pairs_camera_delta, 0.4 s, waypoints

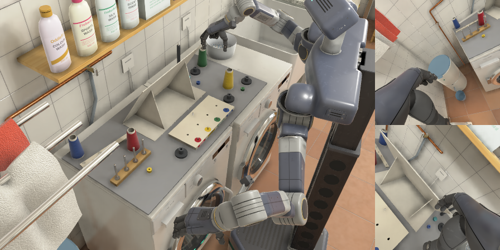R 119 -342 1654, 0 72 70, -95 -21 22, 76, tips 15 0 124, 24 89 126, 6 93 125, -10 40 66, -21 39 60. L 36 292 1016, 0 72 70, 93 26 -27, 96, tips 15 12 123, 21 -106 124, 4 -106 125, -13 -107 122, -28 -104 102. Base. Camera 1229, 0 -72 -70

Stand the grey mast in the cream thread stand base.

R: position x=-29 y=-53 z=+82 rotation rx=-0.2 ry=+5.3 rz=+5.4 grip=-36 thumb thumb_x=+0 thumb_y=+18 thumb_z=+0 index index_x=+0 index_y=-20 index_z=+0 middle middle_x=+0 middle_y=-20 middle_z=+0 ring ring_x=+0 ring_y=+0 ring_z=+0 little little_x=+0 little_y=+0 little_z=+0 | L: position x=+0 y=-1 z=+0 rotation rx=+0.0 ry=+0.0 rz=-0.1 | base forward=+0 left=+0 turn_left=+0.0
